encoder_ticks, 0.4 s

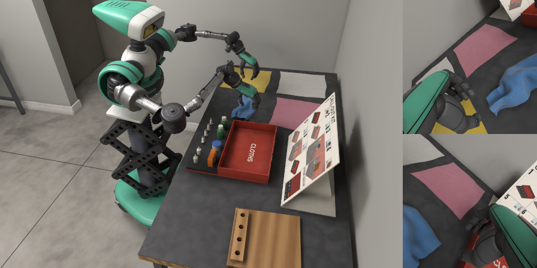R joints 85 26 -73 98 49 -80 61, 563 15 124, 0 9 -100, 99 15 1, 35, tips 15 21 124, 21 70 125, 4 73 125, -12 73 121, -27 75 109. L joints 57 76 -44 113 72 -62 26, 521 295 111, 0 -9 -100, -98 18 -2, 33, tips 15 -21 124, 21 -69 125, 4 -70 125, -13 -73 122, -28 -74 109. Torso joints 233. Base. Camera 722 -1254 975, -23 74 -63, 96 26 -5
3013,2339,1223,3157,2609,1140,2741,35,15,21,124,21,70,125,4,73,125,-12,73,121,-27,75,109,2694,2908,1546,3335,2871,1340,2345,33,15,-21,124,21,-69,125,4,-70,125,-13,-73,122,-28,-74,109,233,0,0,2048

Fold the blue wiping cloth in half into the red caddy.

2995,2309,1201,3215,2557,1085,2843,29,15,24,124,21,67,125,3,69,125,-12,68,121,-27,70,109,2677,2891,1529,3351,2804,1339,2420,30,15,-22,124,21,-69,125,4,-70,125,-13,-68,122,-28,-70,109,233,0,0,2048
